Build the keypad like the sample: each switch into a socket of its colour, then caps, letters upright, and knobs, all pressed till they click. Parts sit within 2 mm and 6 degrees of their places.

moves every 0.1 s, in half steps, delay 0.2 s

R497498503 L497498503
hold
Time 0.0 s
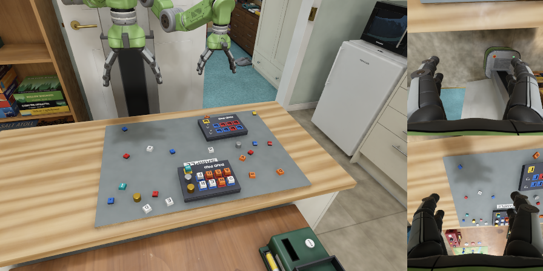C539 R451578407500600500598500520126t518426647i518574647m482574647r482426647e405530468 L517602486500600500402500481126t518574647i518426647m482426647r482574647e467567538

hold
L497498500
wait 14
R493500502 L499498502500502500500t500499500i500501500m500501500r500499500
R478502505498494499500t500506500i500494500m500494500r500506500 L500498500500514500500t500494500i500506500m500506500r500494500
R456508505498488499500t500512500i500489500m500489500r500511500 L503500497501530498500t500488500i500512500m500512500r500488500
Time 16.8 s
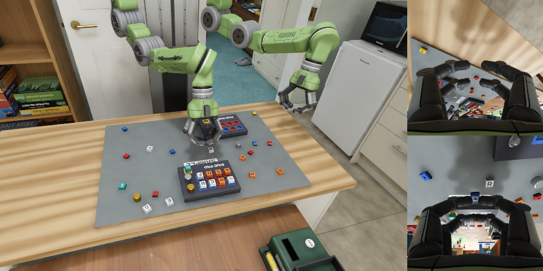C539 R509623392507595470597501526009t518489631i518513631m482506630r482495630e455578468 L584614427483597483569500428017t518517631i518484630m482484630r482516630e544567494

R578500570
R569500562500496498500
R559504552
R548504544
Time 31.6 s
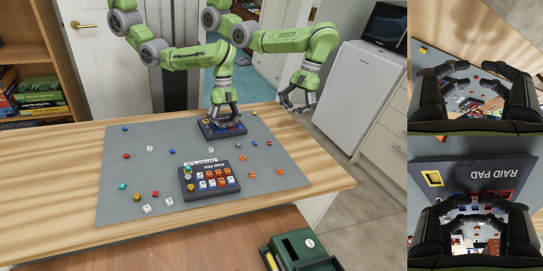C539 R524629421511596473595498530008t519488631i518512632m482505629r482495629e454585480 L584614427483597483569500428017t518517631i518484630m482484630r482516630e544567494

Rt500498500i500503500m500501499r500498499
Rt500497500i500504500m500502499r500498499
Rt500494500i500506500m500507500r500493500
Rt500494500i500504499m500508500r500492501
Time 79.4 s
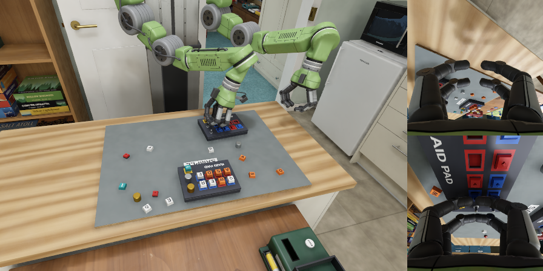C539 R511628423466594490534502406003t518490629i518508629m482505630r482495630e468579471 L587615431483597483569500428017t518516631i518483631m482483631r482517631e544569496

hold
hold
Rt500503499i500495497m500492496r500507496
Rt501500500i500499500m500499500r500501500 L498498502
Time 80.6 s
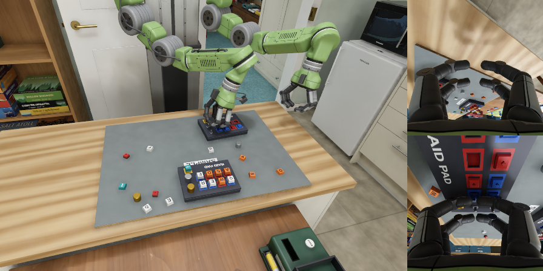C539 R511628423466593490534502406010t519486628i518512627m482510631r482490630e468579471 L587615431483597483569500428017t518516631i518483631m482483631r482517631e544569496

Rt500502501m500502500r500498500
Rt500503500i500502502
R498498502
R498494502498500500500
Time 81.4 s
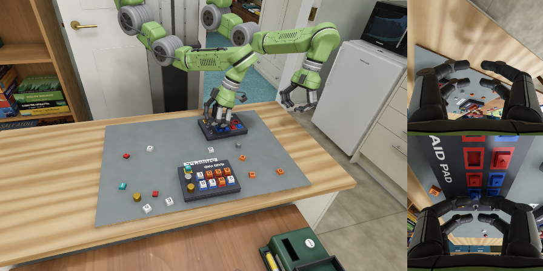C539 R511627423466593489534501406012t519487629i518515630m482512631r482488630e468579471 L587615431483597483569500428017t518516631i518483631m482483631r482517631e544569496

R498496502
Rt500499501i500501500
hold
hold
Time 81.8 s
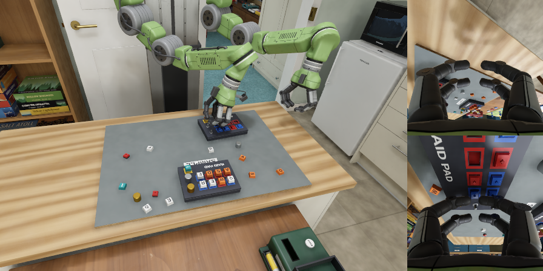C539 R511627423466593488535500406013t519486630i518514630m482514631r482486630e468579472 L587615431483597483569500428017t518516631i518483631m482483631r482517631e544569496

R498500502t500503500i500498500m500497500r500503500
R498502502t500505500i500496500m500495500r500505500
Ri500496500m500495500
Rt500504500i500496500m500495500r500505500
Rt500503500i500495500m500495500r500505500
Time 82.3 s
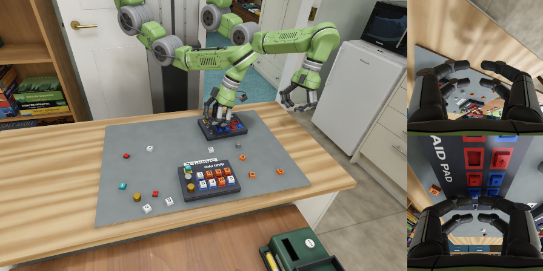C539 R511627423466593488535500406006t519490630i518512630m482510631r482490630e468579472 L587615431483597483569500428017t518516631i518483631m482483631r482517631e544569496

Rt500503500m500495500r500505500
R495508503t499504500i500495500
R495516505t499501499i500497499m500496498r500504498
R491522506t500506496i500490494m500488492r500511493
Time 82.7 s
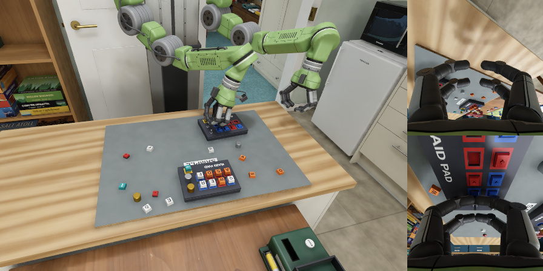C539 R511627423467593488535500406000t519493630i518508630m482507632r482493631e468579472 L587615431483597483569500428017t518516631i518483631m482483631r482517631e544569496

R488528508500502500500t500503498i500493496m500493495r500507495
R486532508t500502500i500495499m500495497r500505497
R486532508i500493498m500494496r500506496
Rt500503501m500493496
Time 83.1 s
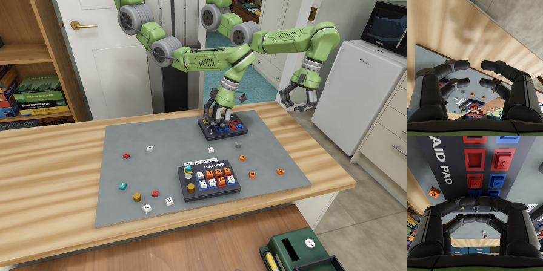C539 R511628423469594487534498406000t518493627i518509628m482506631r482494630e467581472 L586615431483597483569500428017t518516631i518483631m482483631r482517631e544569496

Ri500491499m500492495r500507496
R491520504t500504501r500508495
R496510501i500490498m500491494r500509494
R496502499t500505499i500489497m500490493r500510494
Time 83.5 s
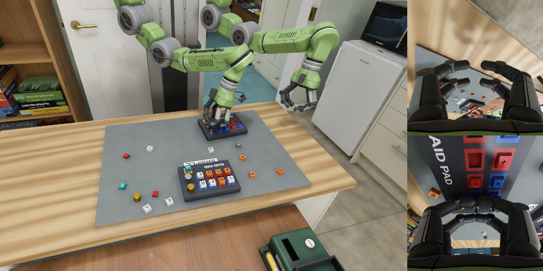C539 R511629423469594487534498406000t518493627i518509627m482506631r482494630e466581472 L587615432483597483569500428017t518516631i518483631m482483631r482517631e544569495

R498496500
Rt500507497i500489495m500489493r500511494
Rt500508496i500488493m500488492r500512493
Rt500509495m500487492
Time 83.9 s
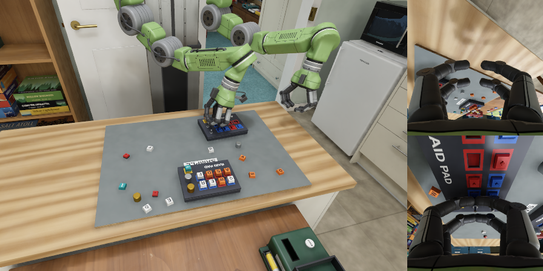C539 R512628423467594488534500406000t518492629i518507630m482505630r482495630e467580472 L587615431483597483569500428017t518516631i518483631m482483631r482517631e544569496

R496500501i500487492m500486491r500513492
Rt500509494i500486491r500514491
Rt500510494i500485490m500485490
Rt500510493r500515490
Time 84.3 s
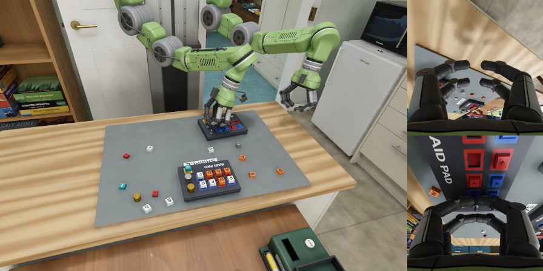C539 R512628423467594488534500406000t518493630i518507630m482505630r482495630e468580472 L587615431483597483569500428017t518516631i518483631m482483631r482517631e544569496

Rt500511493i500484489m500484489 Lt500507506i500494506m500493506r500507506
Ri500483488m500483488r500516489 Lt500523514i500476515m500476515r500524515
Lt500540517i500456517m500456517r500544517
Rt500512492i500482487m500482487r500518488 Lt500545510i500451509m500451509r500549509
Lt500532502i500465501
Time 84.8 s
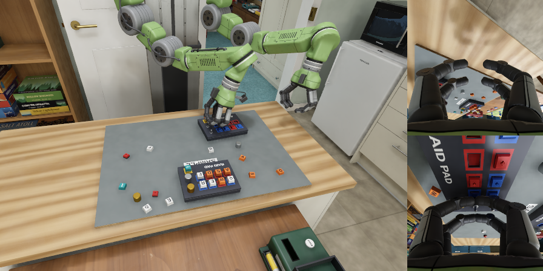C539 R511628423467594488534500406000t518493630i518507630m482505630r482495630e468580472 L587615431483597483569500428046t518531642i518469642m482469642r482531642e544569496

Rt501513491i500480486m500481486r500518487 Lt500519497i500483497r500517497
Ri500480485m500481485r500518486 Lt500508498
Rt500514490i500479484m500481484r500519485 Lm500498499
Rt500511493i500483489m500486489r500514489 Lt500495500i500502500m500502500r500498500
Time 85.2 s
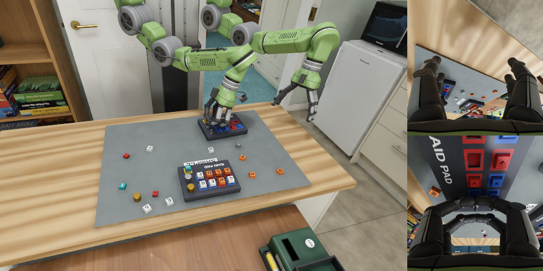C539 R511628423467594488534500406000t518493630i518507630m482505630r482495629e468580472 L587615431483597483569500428126t519572647i518427647m482427647r482573647e544569496

Rt500504498i500494497m500496497r500503497 Lt500487500i500508500m500508500r500492500
Rt500499500i500501500m500503500r500497500 Lt500488500i500512500m500512500r500488500
Rt500498500m500505501r500495501 Lt500491500i500511500m500510500r500489500
Rt500498500i500502500m500505500r500495500 Lt500494500i500511500m500510500r500489500
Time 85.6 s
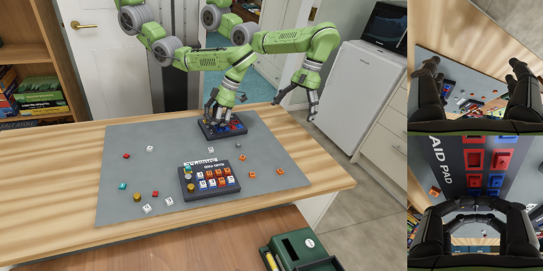C539 R511628423467594488534500406000t519492630i518507630m482506630r482494629e468580472 L587615431483597483569500428112t519563647i518434647m482435647r482566647e544569496

Rt500497500i500503500m500504500r500496500 Li500511500m500510500r500489500
Rt500493500i500507500m500507500r500493500 Lt500496500i500511500m500510500r500489500
Rt500490502i500510501m500508501r500493501 Lt500495500i500511500m500510500r500489500
Rt500490502i500510502m500506501 Lt500493500i500511500m500510500r500489500
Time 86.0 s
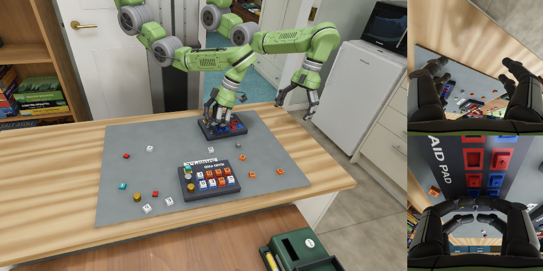C539 R511628423467594488534500406003t519490629i518509629m482511630r482489629e467580472 L587615431483597483569500428095t519557647i518446647m482445647r482554647e544569496

Rt500494502i500505501 Lt500492500i500511500m500511500r500489500
Rt500501500i500500501 Lt500492500i500511500m500511500r500488500
Ri500498500 Lt500492500i500512500m500511500r500488500
Rt500503500 Lt500492500i500512500m500512500r500488500
